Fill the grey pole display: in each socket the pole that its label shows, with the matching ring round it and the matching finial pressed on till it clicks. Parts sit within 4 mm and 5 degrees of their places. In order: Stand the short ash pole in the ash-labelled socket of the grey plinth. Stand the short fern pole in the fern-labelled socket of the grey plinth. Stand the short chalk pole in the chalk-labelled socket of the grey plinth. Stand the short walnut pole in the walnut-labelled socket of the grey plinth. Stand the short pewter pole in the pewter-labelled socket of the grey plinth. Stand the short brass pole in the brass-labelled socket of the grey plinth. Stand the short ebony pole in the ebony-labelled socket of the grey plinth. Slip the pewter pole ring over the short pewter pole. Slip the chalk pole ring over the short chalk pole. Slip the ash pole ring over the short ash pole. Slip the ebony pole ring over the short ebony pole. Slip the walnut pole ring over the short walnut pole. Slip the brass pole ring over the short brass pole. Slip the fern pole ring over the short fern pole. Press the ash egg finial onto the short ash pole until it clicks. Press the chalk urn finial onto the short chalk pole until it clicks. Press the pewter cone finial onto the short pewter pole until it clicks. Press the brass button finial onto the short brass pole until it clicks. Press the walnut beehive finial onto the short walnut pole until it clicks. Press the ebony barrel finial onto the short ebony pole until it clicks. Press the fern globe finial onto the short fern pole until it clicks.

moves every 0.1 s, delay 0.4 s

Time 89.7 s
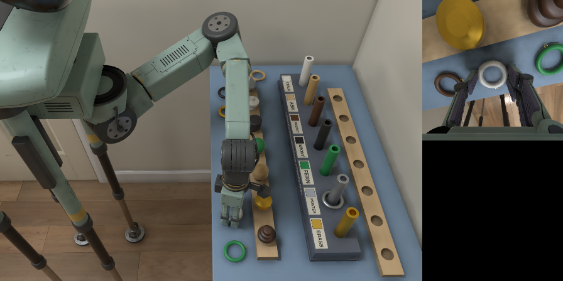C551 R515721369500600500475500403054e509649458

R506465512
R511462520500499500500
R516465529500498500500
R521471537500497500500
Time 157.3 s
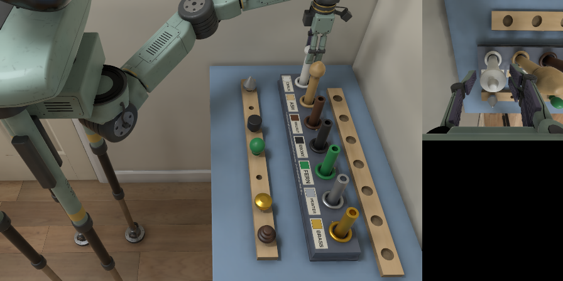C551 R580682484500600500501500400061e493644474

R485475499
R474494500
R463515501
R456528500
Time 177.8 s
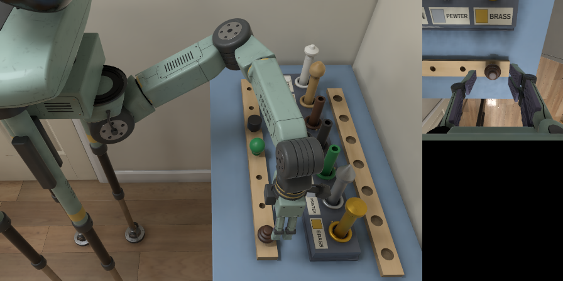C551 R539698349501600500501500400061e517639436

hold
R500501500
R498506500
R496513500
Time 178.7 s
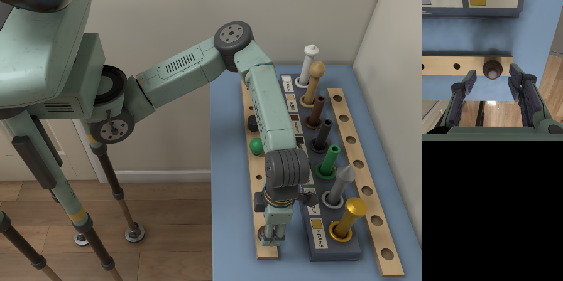C551 R535705349500600500501500400061e517642437

hold
hold
R501500500500500500470
hold
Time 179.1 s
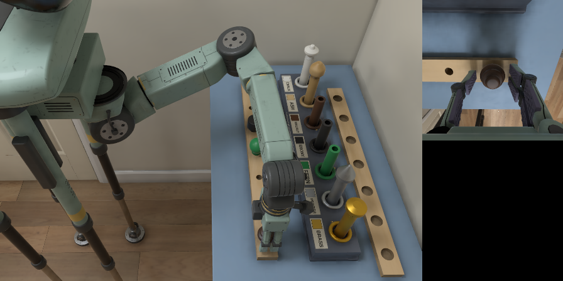C551 R535714349500600500501500400061e518646437

hold
hold
hold
hold
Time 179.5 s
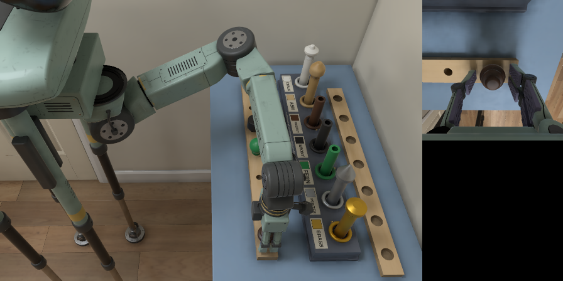C551 R535714349500600500501500400059e519646438

hold
hold
hold
hold
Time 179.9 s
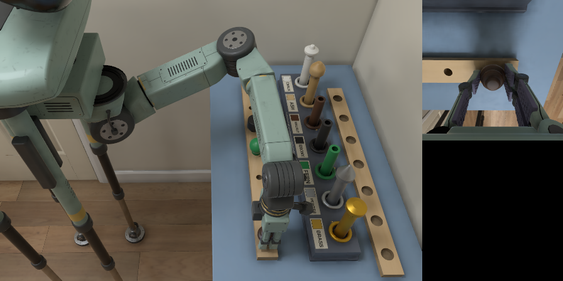C551 R535714349500600500501500400043e519646437

R500492500
R500483501
R502473505
R505468511e493490509
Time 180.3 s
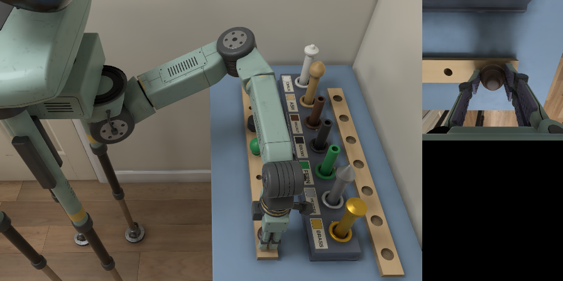C551 R535714349500600500501500400043e519646437

R511467524
R516471536
R520476543
R522478546
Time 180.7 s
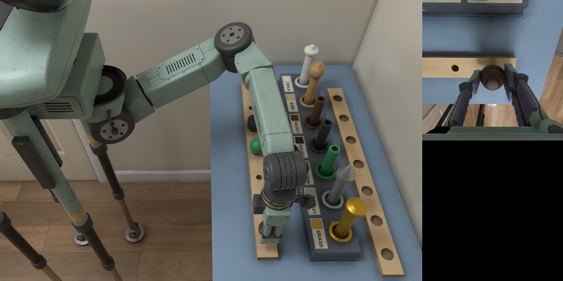C551 R536706350500600500500500400042e517643438

R523480548
R522482548
R522483548
R523484548
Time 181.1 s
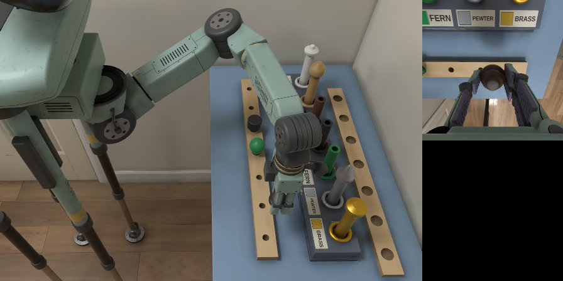C551 R543695365500600499501499400042e512640448

R523483548
R522484547
R522484547
R522484548
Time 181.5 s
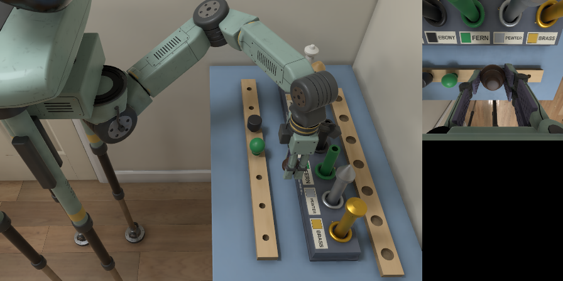C551 R552687385500600499501499400042e505639459

R522483548
R523483549
R523485548
R522489548
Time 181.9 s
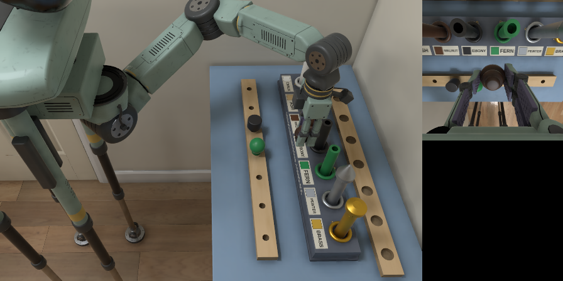C551 R561680404500600499501499400042e499639466

R521494545
R519500540
R512507526
R506510513
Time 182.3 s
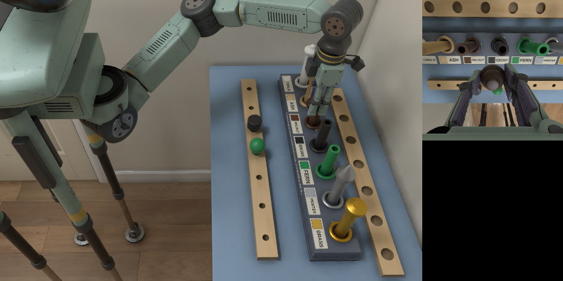C551 R571674424500600499501499400042e496638468

R502507504
R501503501
hold
hold
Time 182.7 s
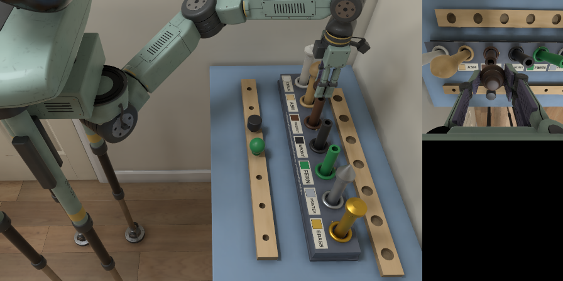C551 R577674438500600499501499400042e497639469

hold
R502501499
R504502499
R506503500
R505503500
R503504500
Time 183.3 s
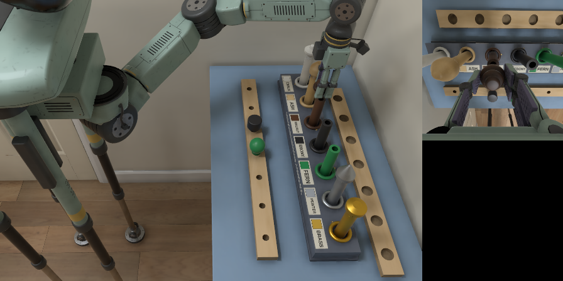C551 R578676439500600500501500400042e497640469

R501505499
R500505500
R500506500
R500506500
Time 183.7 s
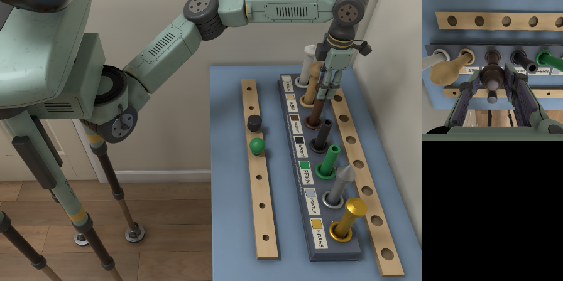C551 R580677439500600500501500400042e498641468

R500506500
R500505500
R500506500
R500506500
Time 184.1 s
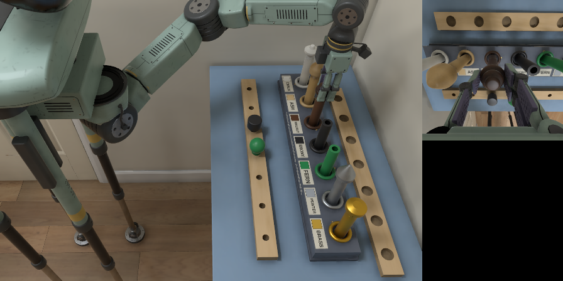C551 R580678439500600500501500400042e498642469

R500506500
R500508500
R500510500
R501513500
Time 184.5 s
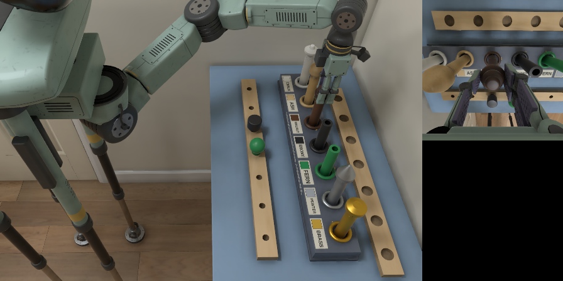C551 R580681439500600500501500400042e498643469

R501513501
hold
hold
R501506500500500501518
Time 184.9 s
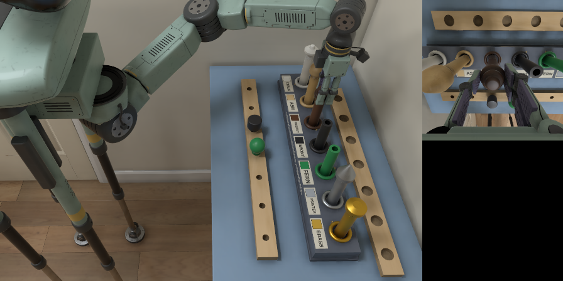C551 R580681439501600500501500400042e498643470

R501501500
R501497500
hold
hold
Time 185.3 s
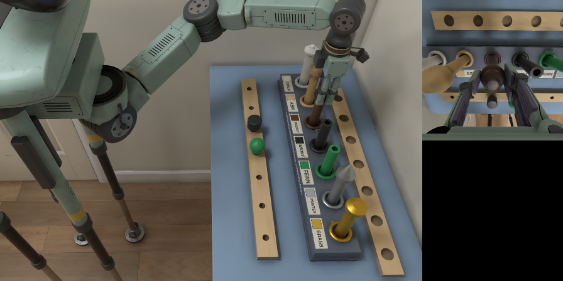C551 R580682439501600500500500400043e498643470

hold
R500492500
R498482500
R493472500
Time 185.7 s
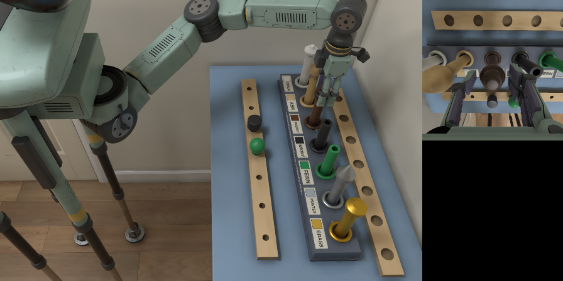C551 R580681439500600500501500400061e498643469

R487468500e494488500
R478477500
R469493500
R461513500
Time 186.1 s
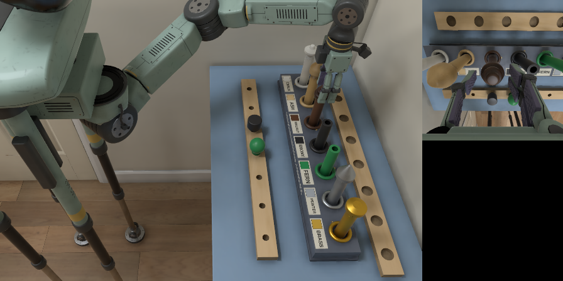C551 R579677439500600500501500400061e498641468

R456527500
R456536499
R457539499
R459541499
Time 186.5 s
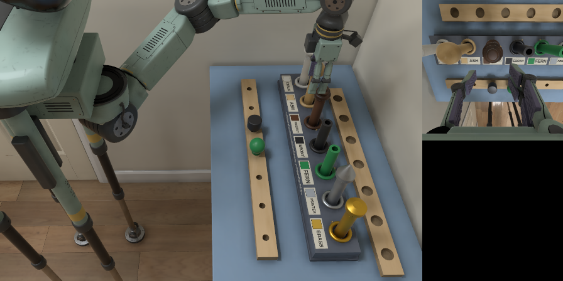C551 R569670439501600501500501400061e492638472

R460542500
R463541500
R469536499
R478528499
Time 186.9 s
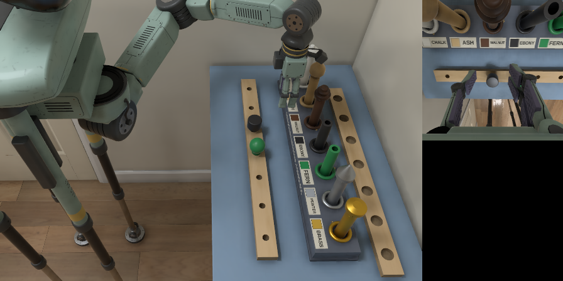C551 R551684439501600501500501400061e479643484

R488518499
R496509500
R499503500
hold
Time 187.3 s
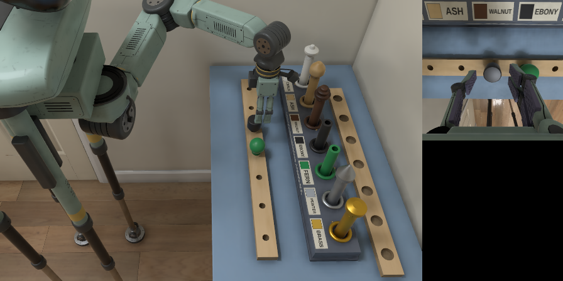C551 R537700438501600501500501400061e467651492

hold
R499506501
R498513502
R498521501
R499524500
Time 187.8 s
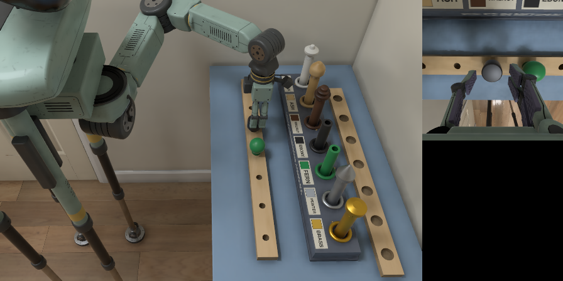C551 R535703438500600500501500400061e465653494

R500521500
R501513500
R500506500
hold
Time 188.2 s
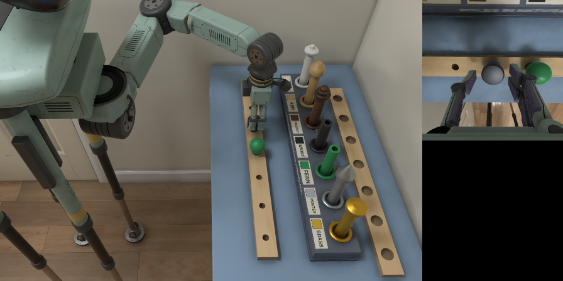C551 R535708439500600500501500400061e464656494

hold
R500500500500500500470
hold
hold
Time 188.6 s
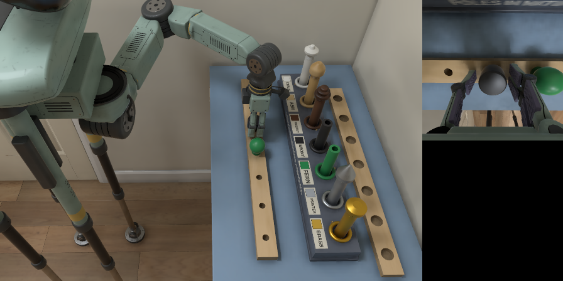C551 R535714439500600500500500400061e464658495

hold
hold
hold
hold
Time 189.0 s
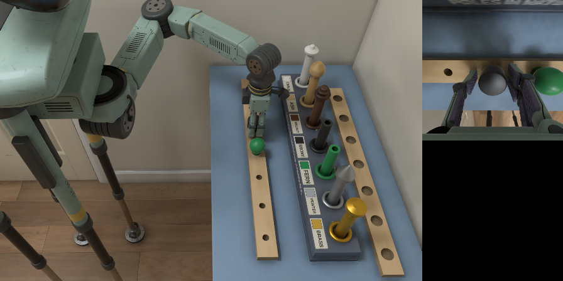C551 R535715439500600500501500400053e464658495

hold
hold
hold
hold
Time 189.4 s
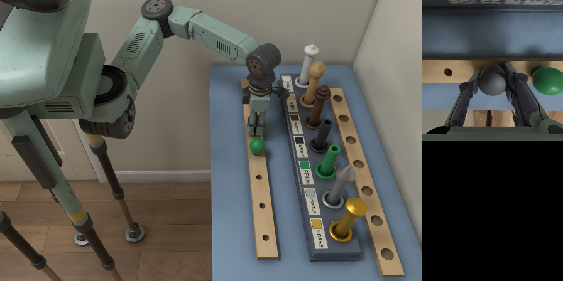C551 R535714439500600500501500400042e464658495

hold
R500491500
R501482500
R506472498e505490497
R514468495
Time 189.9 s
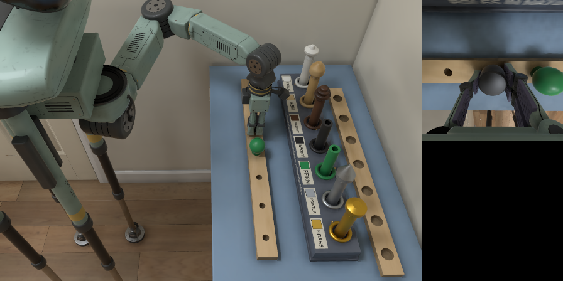C551 R535714439500600500500500400041e464658495

R527466491
R538465487500500500500
R543467484
R543470484
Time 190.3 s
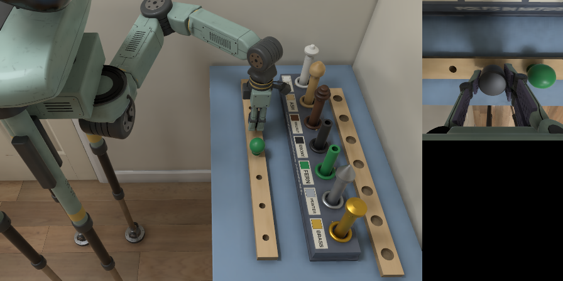C551 R536708439500600500501500400041e465656494

R538473484
R533475483
R531475480
R531475477
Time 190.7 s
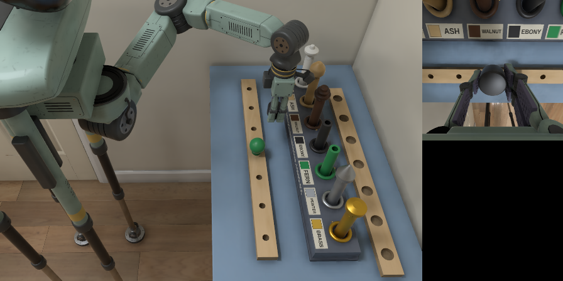C551 R550694434499600500501500400041e478648486

R532477476
R532479478
R524490484
R514500491
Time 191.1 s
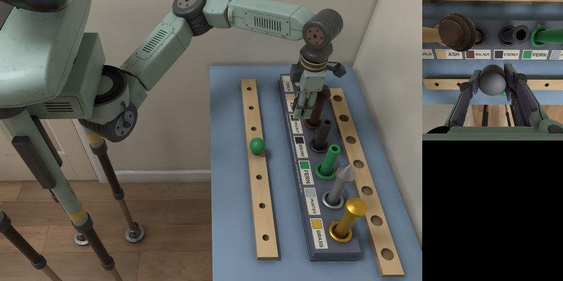C551 R564682426499600500501500400041e492642475

R506504497
hold
hold
hold
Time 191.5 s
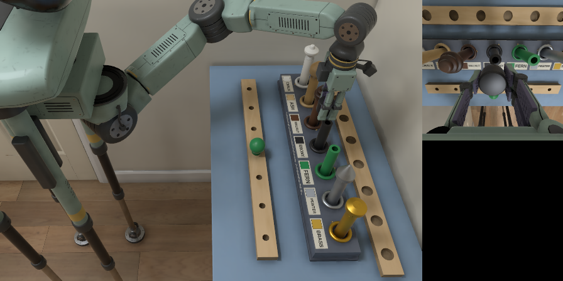C551 R576674417499600500500500400041e502638462

R501501501
R503502501
R505503500
R505503500
R504504500
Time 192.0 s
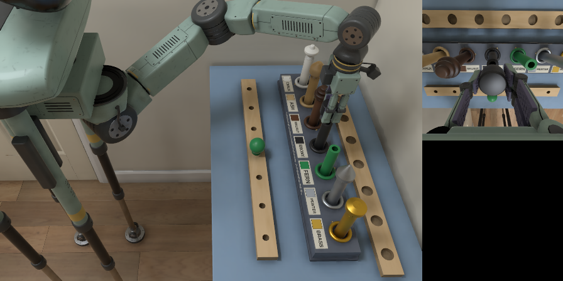C551 R578675416500600500501500400041e503639461

R502505500
R501506500
R500506500
R500506500
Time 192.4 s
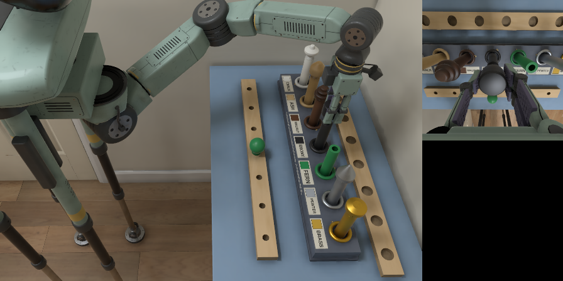C551 R580676417500600500501500400041e504640460

R500506500
R500506500
R500506500
R500505500
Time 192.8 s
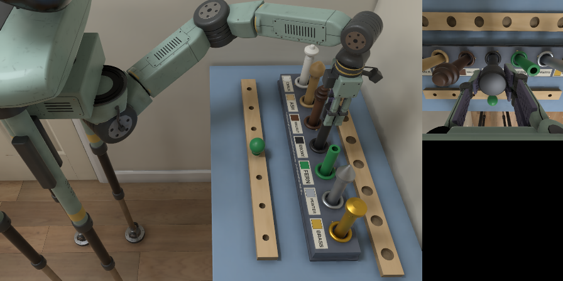C551 R580679417500600500501500400041e505641460

R500505500
R500507500
R500509500
R500512500
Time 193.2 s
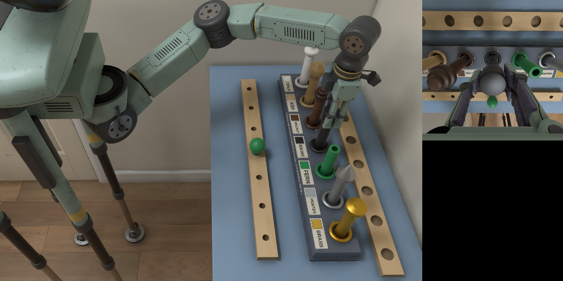C551 R580681416500600500501500400041e505642461

R501513501
R501513501
hold
hold
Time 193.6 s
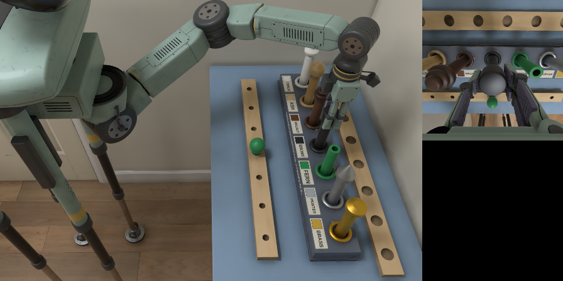C551 R580682416501600500501500400041e505642461

R501506501500500501520
R501500501
R501498500
hold
hold
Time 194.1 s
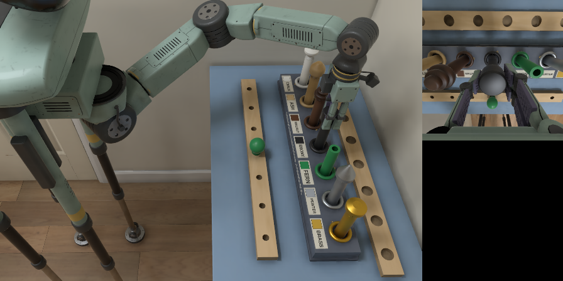C551 R580682416501600500501500400041e504642462

hold
hold
hold
R500492500
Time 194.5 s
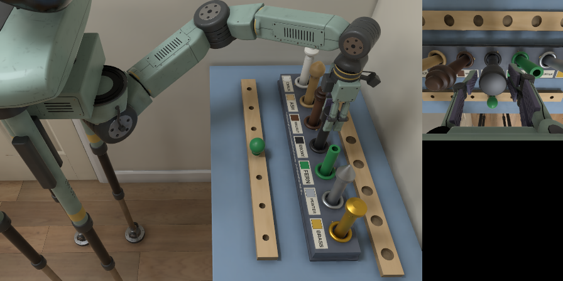C551 R580682416500600500501500400057e505642461

R499483500
R494472500
R488468500
R479476500
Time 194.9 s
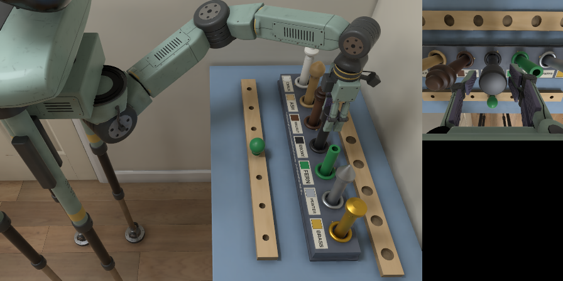C551 R580681416500600500501500400061e505642461

R470491499
R463511500
R458525500e477512531
R457535499
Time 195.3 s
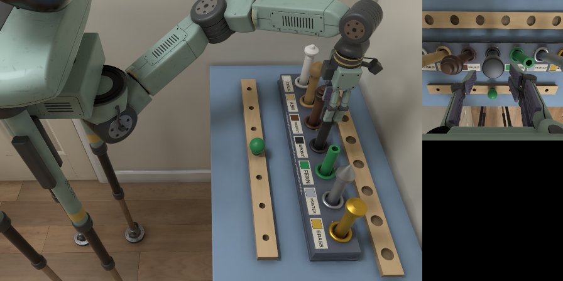C551 R577670416500600500501500400061e503637460

R459538499
R460540499
R460540499
R463537499
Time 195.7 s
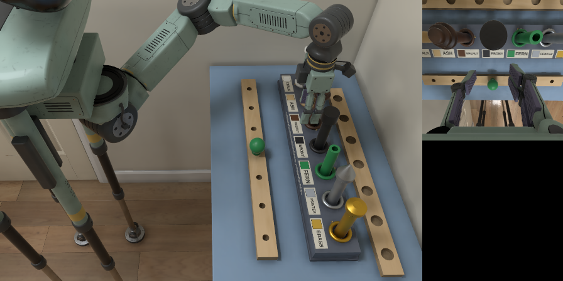C551 R561676416501600500500500400061e494637470

R467533499
R476525500
R485515500
R493508499
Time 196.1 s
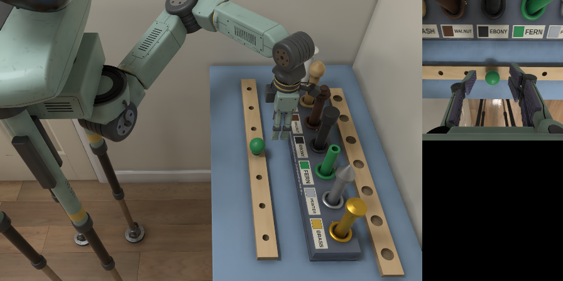C551 R547690416501600501500501400061e485644481

hold
R500500500
hold
R500501500
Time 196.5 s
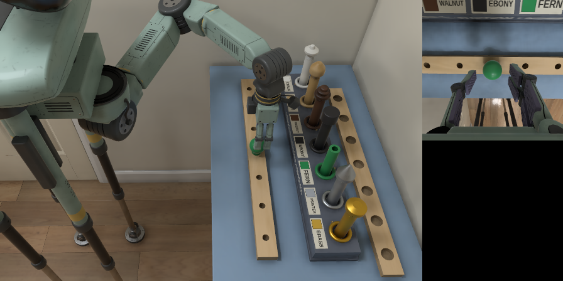C551 R536701416500600500501500400061e479648486

R499507501
R498516502
R498525502
R499529501
R500525500
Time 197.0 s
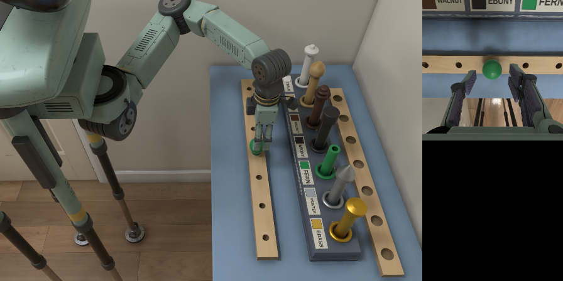C551 R536701416500600500501500400061e479649486

R500515499
R500507499
hold
hold
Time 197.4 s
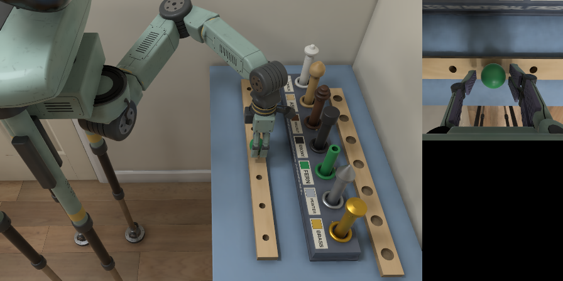C551 R535711417500600500501500400061e479653487

R500500501500500500470
hold
hold
hold
hold
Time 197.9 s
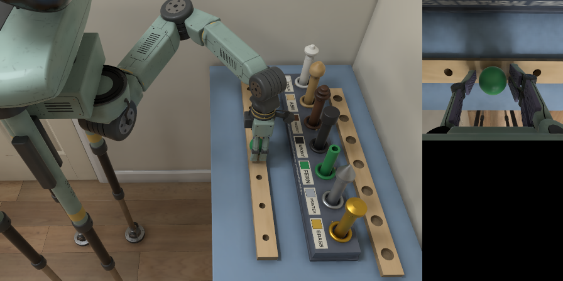C551 R535714416500600500501500400061e479655487

hold
hold
hold
hold
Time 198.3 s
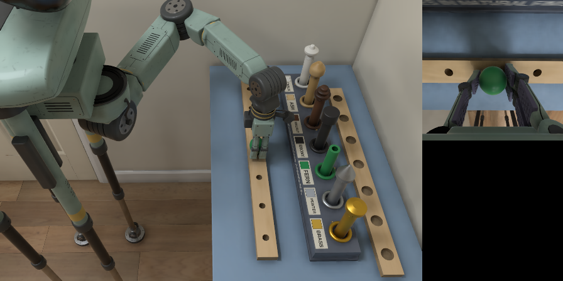C551 R535714417500600500500500400044e479655488

hold
R500492500
R501482499
R506472498
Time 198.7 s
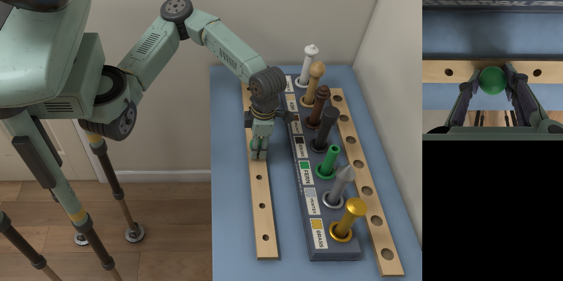C551 R535714417500600500501500400042e479655488

R513467495
R526465491e520488485
R538465486e529488478
R544468484
